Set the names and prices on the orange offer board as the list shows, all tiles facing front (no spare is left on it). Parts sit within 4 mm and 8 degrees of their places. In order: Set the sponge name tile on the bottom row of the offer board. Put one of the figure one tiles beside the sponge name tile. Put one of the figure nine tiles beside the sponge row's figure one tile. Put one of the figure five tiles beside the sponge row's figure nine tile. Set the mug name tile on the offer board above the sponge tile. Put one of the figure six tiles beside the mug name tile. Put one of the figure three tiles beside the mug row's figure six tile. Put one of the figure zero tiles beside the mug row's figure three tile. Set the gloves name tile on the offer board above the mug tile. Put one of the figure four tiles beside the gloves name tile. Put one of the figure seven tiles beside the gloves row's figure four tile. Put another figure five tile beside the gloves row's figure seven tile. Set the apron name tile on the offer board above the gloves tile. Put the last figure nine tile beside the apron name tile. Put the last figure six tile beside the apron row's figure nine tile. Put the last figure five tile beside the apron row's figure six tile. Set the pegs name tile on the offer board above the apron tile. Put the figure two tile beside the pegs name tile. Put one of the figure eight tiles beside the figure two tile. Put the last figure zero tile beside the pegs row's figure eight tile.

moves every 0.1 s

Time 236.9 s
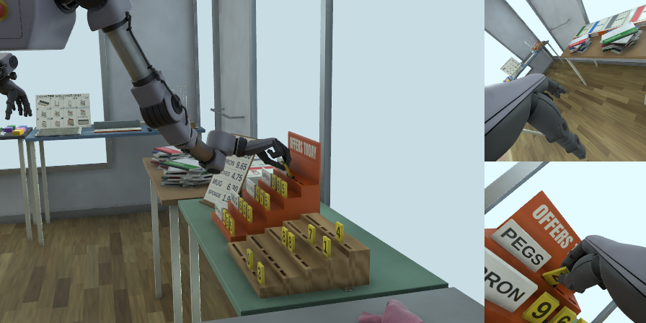C511 R532585675567574491574435518000t514540624i521556625m505556625r488543556l472540551e446532610 L290549755500600500476500403096t515512623i526395624m505394625r484394622l460398603e282525654

R506499500495498513500
R508499502493497515500
R508500505490497515500
R508503506487498514500
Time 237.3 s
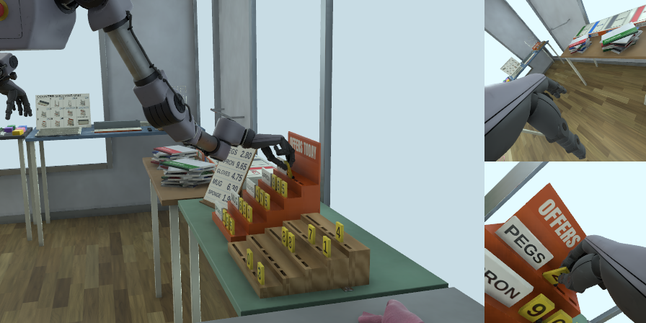C511 R534585676551585485585454527000t515540624i521556625m505556624r488543556l472540551e449531610 L290549755500600500476500403096t515512623i526395624m505394625r484394622l460398603e282525654

R508506507486499514500
R507507507487500513500
R505505504492500508500
hold
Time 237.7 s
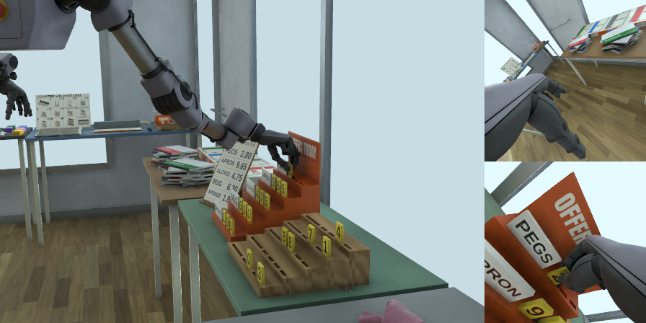C511 R536587679536589470591475534001t514540624i521555625m505556625r488543556l472540551e452524622 L291549755500600500476500403096t515512623i526395624m505394625r484394622l460398603e282525654

R500501499
hold
Rt506531485i499482492m500485492
Rt502511497i499494498m500495498
R500500500t500499500i500501500m500501500
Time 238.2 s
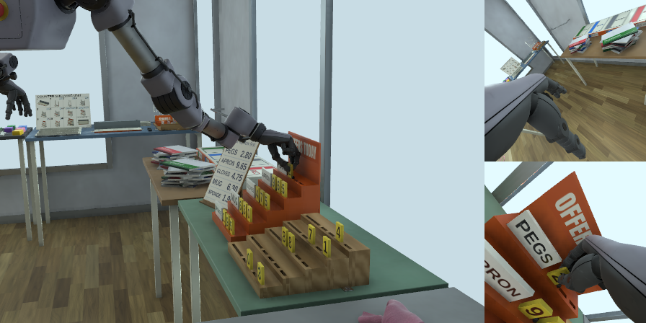C511 R536587679535589470591475534002t514539624i521556625m505556625r488543556l472540551e452524622 L291549755500600500476500403096t515512623i526395624m505394625r484394622l460398603e282525654

hold
Rt500500499i500501500m500501500
R500500499i500501500
Rt500498500i500503500m500503500
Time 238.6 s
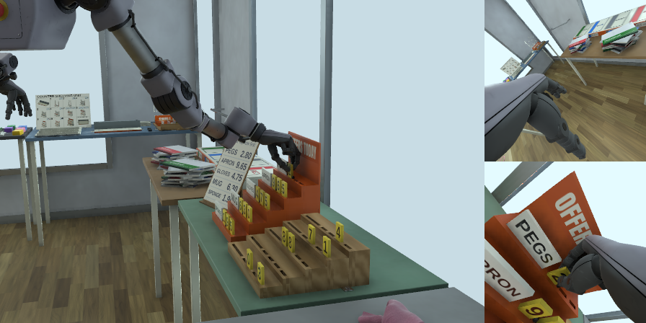C511 R536587679535589470591475534005t514537624i521558626m505558625r488543556l472540551e452524621 L290549755500600500476500403096t515512623i526395624m505394625r484394622l460398603e282525654

R500499500t500493500i501507500m500507500r500499503l500499502
R500497500t501490500m500509500r500498506l500499504
R500493500t501493500m500505500r500497507l500499504
R500488499t501497500m500501500r500498506l500499505
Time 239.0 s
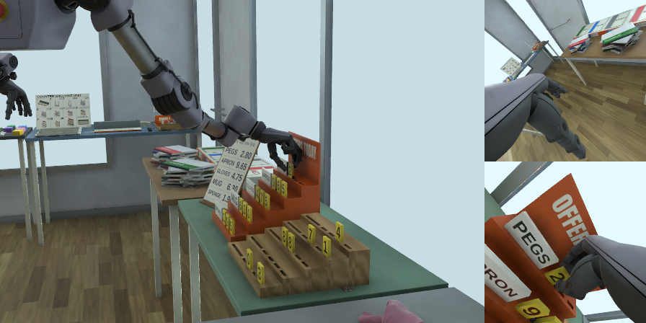C511 R536585678536589470591475534021t515529624i522564626m505566625r489541562l473539555e452524621 L290549755500600500476500403096t515512623i526395624m505394625r484394622l460398603e282525654

R500482498r500499504l500499504
R499481495t500501500r500500503l500499504
R498489486
R498499476r500500501
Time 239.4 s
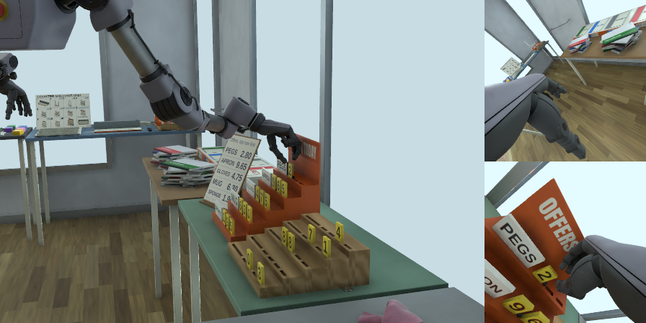C511 R536579674536589470591475534020t515529624i522565626m505565625r489540566l473538559e452528614 L290549755500600500476500403096t515512623i526395624m505394625r484394622l460398603e282525654

R496508466502500500500
R495512459504500501500
R495514454505500502500
R495514452507500502500
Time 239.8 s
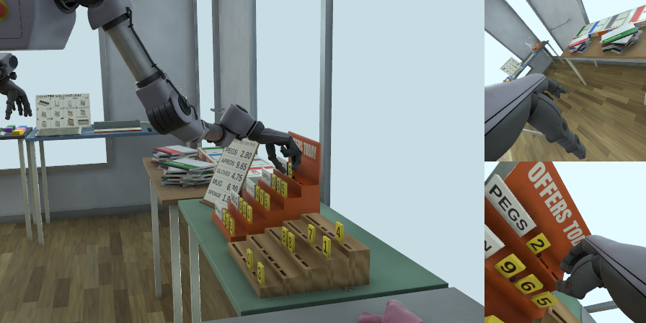C511 R534584656534591476591474533020t515529624i522565626m505565625r489540566l473538559e453533593 L290549755500600500476500403096t515512623i526395624m505394625r484394622l460398603e282525655

R495515450508500502500
R495515449509500502500
R495515449510500502500
R494515450510500503500
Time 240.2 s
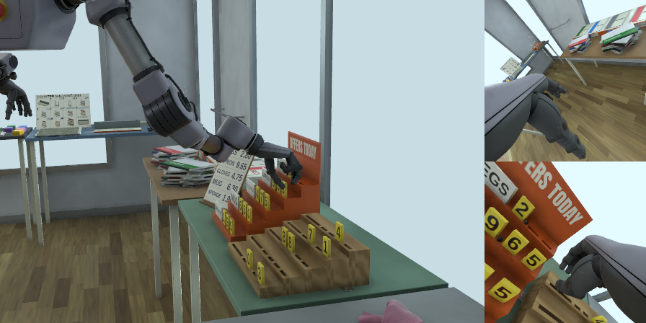C511 R531590634531594490592473529020t515529624i522565626m505565625r489540566l473538559e457530565 L290549755500600500476500403096t515512623i526395624m505394625r484394622l460398603e282525655

R494515450509500503500
R495515450509500502500
R495515450508500502500
R494515450507500502500
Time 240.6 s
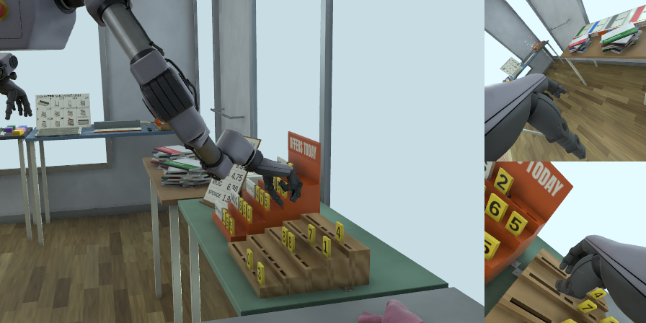C511 R528597612528596502593472526020t515529624i522565626m505565625r489540566l473538559e460519543 L290549755500600500476500403096t515512623i526395624m505394625r484394622l460398603e282525655

R495514453506500502500
R496514458504500501500
R496514465502500501500
R496515474
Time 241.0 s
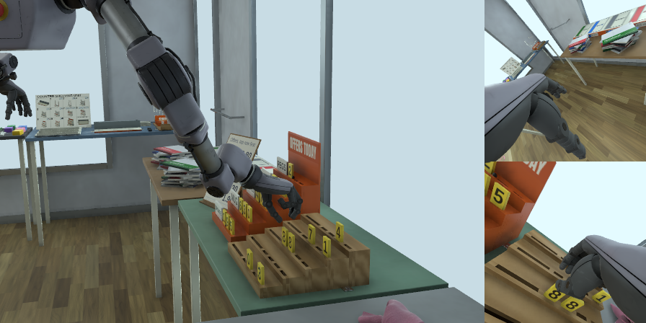C511 R526603595527596507593472525020t515529624i522565626m505565625r489540566l473538559e460511533 L290549755500600500476500403096t515512623i526395624m505394625r484394622l460398603e282525655

R498518485
R500521494
R500517500
R500512501
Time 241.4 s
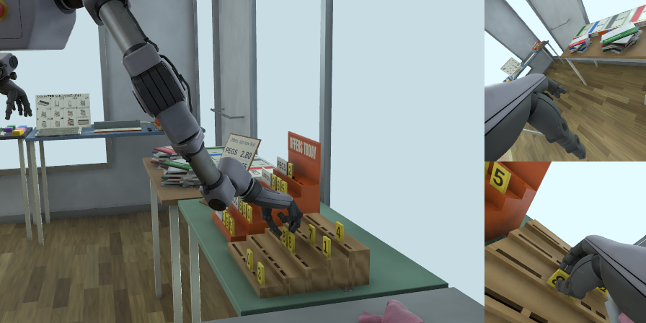C511 R526611593527596507593473525020t515529624i522565626m505565625r489540566l473538559e457516535 L290549755500600500476500403096t515512623i526395624m505394625r484394622l460398603e282525654

R500506500
R500502500
hold
hold
R500500500
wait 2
Rt500502500i500495499m500497500
Rt500504500i499494499m500496500
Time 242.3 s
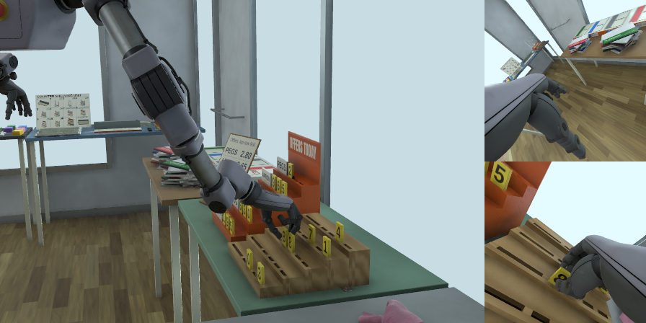C511 R526612593527596507593473524019t515530624i522564626m505564625r489540566l473538559e456517536 L290549755500600500476500403096t515512623i526395624m505394625r484394622l460398603e282525654

Rm500496500
Rt500504500i500496500m500496500
Rt500503500i500497500m500496500
Rt500503500i500497500m500496500
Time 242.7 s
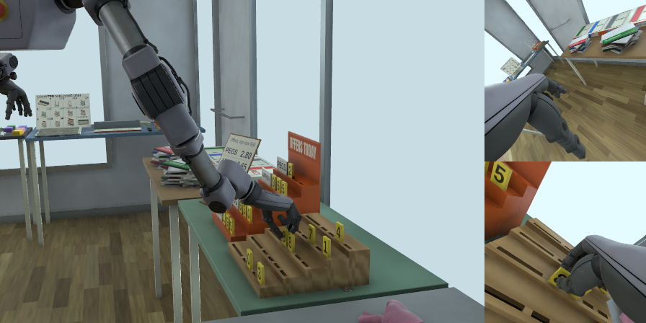C511 R526612593527596507593473524009t515534624i521558625m505559625r489540566l473538559e456517536 L290549755500600500476500403096t515512623i526395624m505394625r484394622l460398603e282525654

Rt500504500i500496500m500495500
R500499500i500496500m500495500
R500494500t500499500i500496500m500498500
R500487501t501515494i500494497m500494496r500500499l500500499
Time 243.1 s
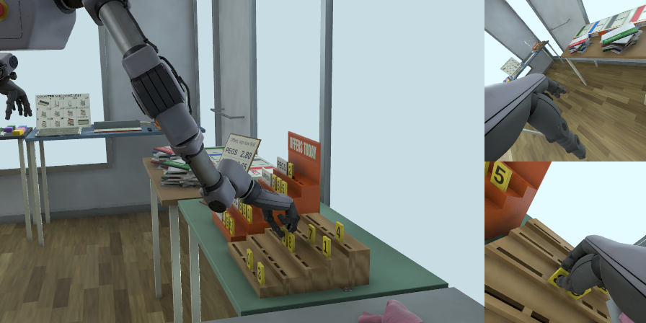C511 R526612593526596507593473525005t515535625i521555625m505555626r489540566l473538559e456516536 L290549755500600500476500403096t515512623i526395624m505394625r484394622l460398603e282525654

R501479506t504532485i499487493m500487492r500500497l500500497
R503475514501500499500t506543475i499481490m500482489
R504475526502500497500t506540477r500500497
R506474538503500495500i498480490r500500497l500500498
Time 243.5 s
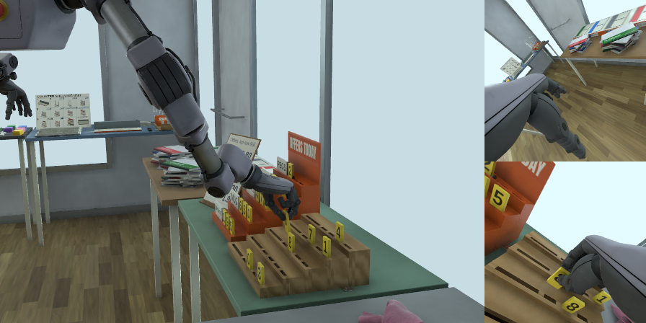C511 R527601599528596508592470524001t515539623i521555625m505554624r489540563l473538556e460511534 L291549755500600500476500403096t515512623i526395624m505394625r484394622l460398603e282525654

R506475544505501493500i498479490m500482489l500500498
R507475546506501491500r500500497l500500498
R506476548507501490500r500501497l500501498
R506479548508501489500
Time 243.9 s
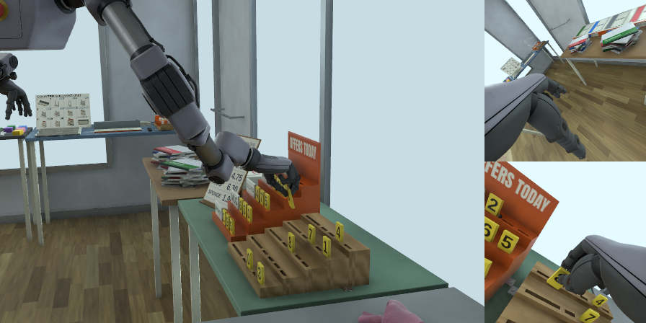C511 R530591617538591515589459521000t515539623i521555625m505554624r489540560l473538554e460518542 L290549755500600500476500403096t515512623i526395624m505394625r484394622l460398603e282525654

R507481550509501488500i498479489r500501497l500501498
R507484550509501488500
R507488550508501489500
R507490551507501491500r500501499l500501498
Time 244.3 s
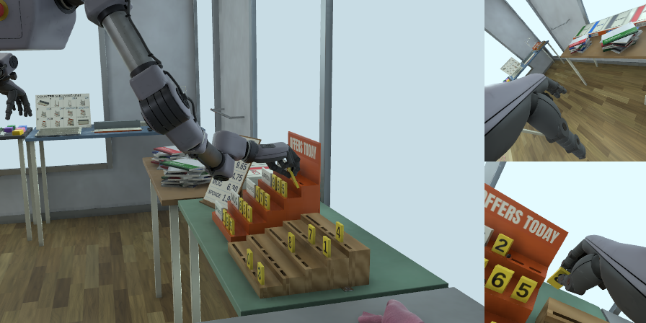C511 R534583639554581525581442513000t515539623i521555625m505554624r488542557l472539552e456528558 L290549755500600500476500403096t515512623i526395624m505394625r484394622l460398603e282525654

R507492549505501493500
R506494542503500495500
R505497534
R504501526
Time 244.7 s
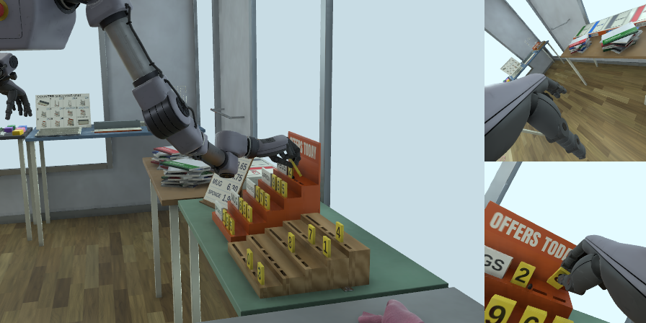C511 R537579661561573529575434508000t515539623i521555625m505554624r488542556l472540551e454533578 L290549755500600500476500403096t515512623i526395624m505394625r484394622l460398603e282525654

R502506515
R501508506
R500506501
R500502500
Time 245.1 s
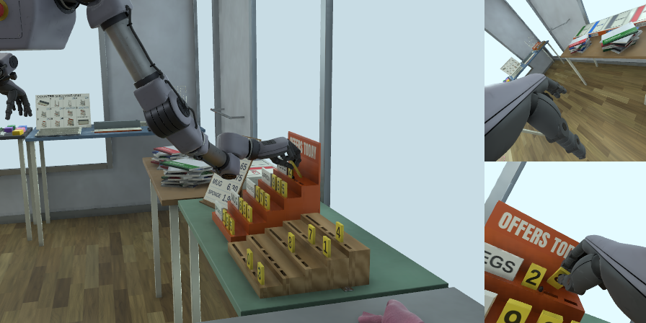C511 R538582665561573529575434508000t515539623i521555625m505554624r488542556l472540550e454534583 L291549755500600500476500403096t515512623i526395624m505394625r484394622l460398603e282525654

hold
hold
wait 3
R498502498500497502500
R495504496500494504500
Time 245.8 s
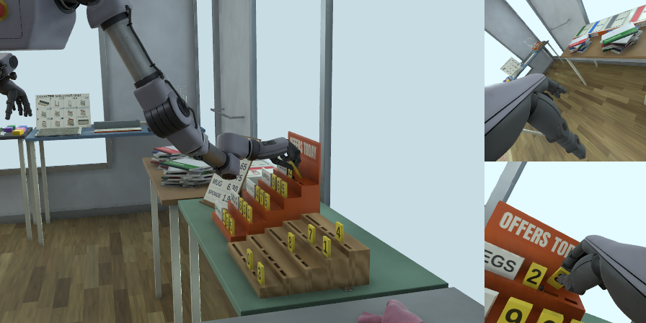C511 R538582665561574530575435508000t515539623i521555625m505554624r488542556l472540550e454533582 L290549755500600500476500403096t515512623i526395624m505394625r484394622l460398603e282525654

R494505495500495503500
R495504496
R498502498499499504500
R501501498497499508500
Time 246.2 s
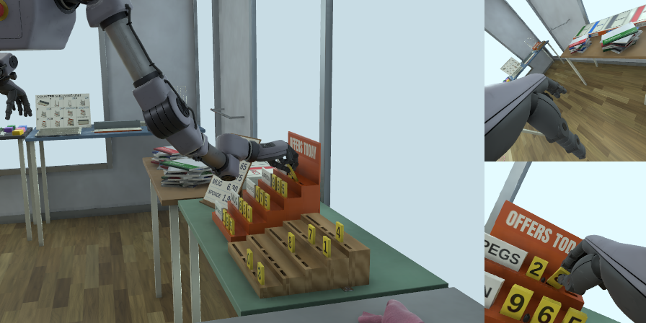C511 R535584664555577533578439513000t515539623i521554625m505554624r488542556l472540550e454533578 L290549755500600500476500403096t515512623i526395624m505394625r484394622l460398603e282525654

R506499500495498512500t507538478i498479489r500501500
R508499502493497515500
R509500505489498515500
R509502507487499514500
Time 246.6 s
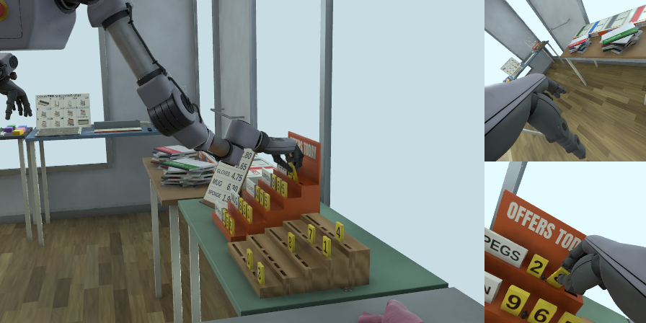C511 R537584664539588527587455521000t515539623i521554625m505554624r488543556l472540550e457532579 L290549755500600500476500403096t515512623i526395624m505394625r484394622l460398603e282525654

R508505508486499514500
R508507507486499513500
R505505504491500508500
R501501501
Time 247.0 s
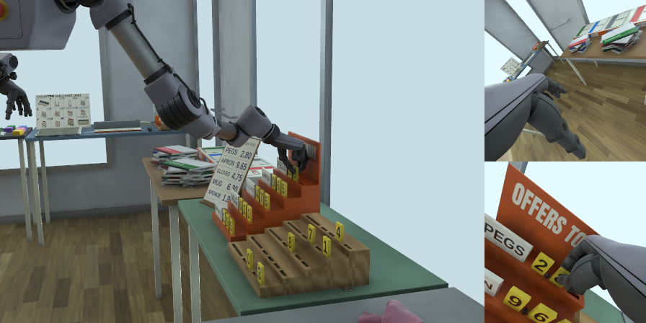C511 R540586667520598509593478528000t515539623i521554625m505554624r488543556l472540550e460530590 L291549755500600500476500403096t515512623i526395624m505394625r484394622l460398603e282525654

hold
hold
R500500500t505530486i499484493m500487493
R500500500500499500500t502511496i500494498m500495498
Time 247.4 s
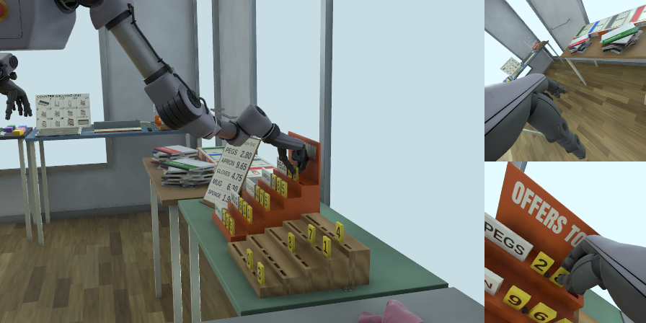C511 R540586667520598509593479529001t515538623i521555625m505554624r488543556l472540550e460530590 L290549755500600500476500403096t515512623i526395624m505394625r484394622l460398603e282525654

Rt500499500i500501500m500501500
hold
R500500500i500501500
R500499500t500500499m500501500
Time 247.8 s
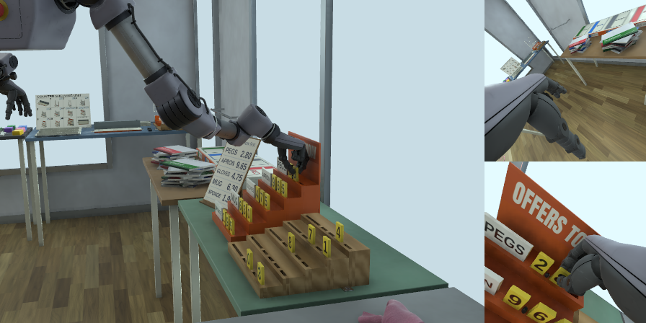C511 R540586667519598509593479529005t515536624i521557625m505556625r488543556l472540550e460529590 L290549755500600500476500403096t515512623i526395624m505394625r484394622l460398603e282525654

Rt500498500i500503500m500503500
R500498500t500493500i501507500m500508500r500499503l500499503
R500492500t500493501i501508500m500508500r500498506l500499504
R500486499i500505500r500497507l500499504
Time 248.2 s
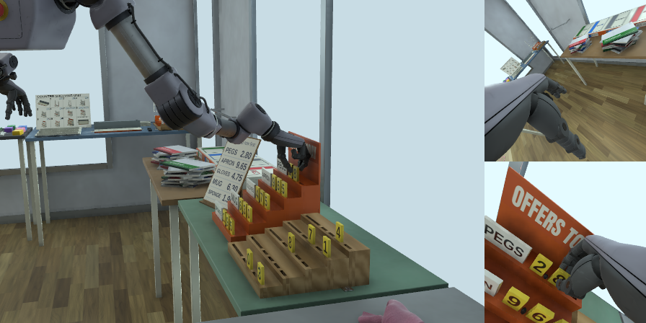C511 R540584667520598509593479529018t515530624i522563625m505562624r488542560l473539554e461529589 L290549755500600500476500403096t515512623i526395624m505394625r484394622l460398603e282525654

R500482498t500498500r500498506l500499505
R499481495m500502501r500499504l500499504
R495490487m500502501r500500503l500499504
R491501477
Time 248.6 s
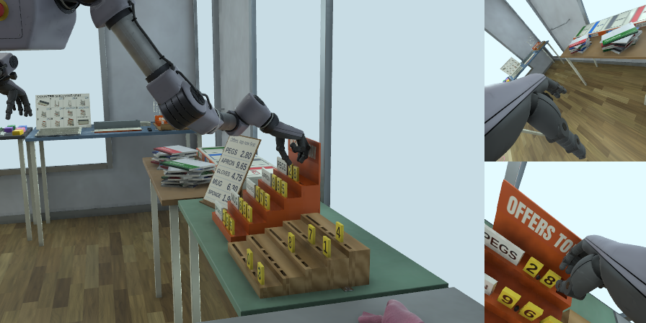C511 R538578662520598509593478529020t515529624i522564625m505565625r489540565l473538558e463528582 L291549755500600500476500403096t515512623i526395624m505394625r484394622l460398603e282525654

R486510467500501500500m500499500r500500501
R484514461t500500501m500499500
R482517456
R482518454500500499500
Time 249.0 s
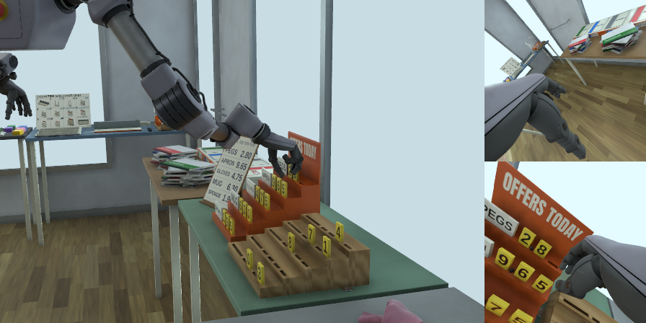C511 R531584645521597509593478528020t515529625i522564625m505564625r489540566l473538559e463526564 L290549755500600500476500403096t515512623i526395624m505394625r484394622l460398603e282525655

R481518454500501499500
R481518454500501499500
R481517454500501499500
R482517454500501499500
